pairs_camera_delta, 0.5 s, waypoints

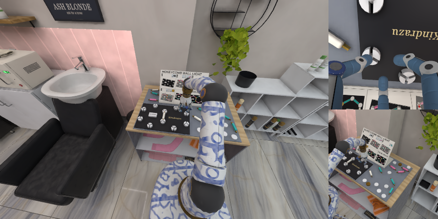R 164 -1 907, 1 68 73, -83 -41 39, 41, tips 0 -29 147, 25 14 146, -25 14 146. Base. Head -4 47. Camera 748, 0 -68 -73

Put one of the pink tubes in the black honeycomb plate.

position x=+64 y=-7 z=+5 rotation rx=+0.0 ry=+4.2 rz=+5.6 grip=-1 thumb thumb_x=+0 thumb_y=-1 thumb_z=+0 index index_x=+0 index_y=+0 index_z=+0 middle middle_x=+0 middle_y=+0 middle_z=+0 | base forward=+0 left=+0 turn_left=+0.0 | head pan=-0.1 tilt=+0.0
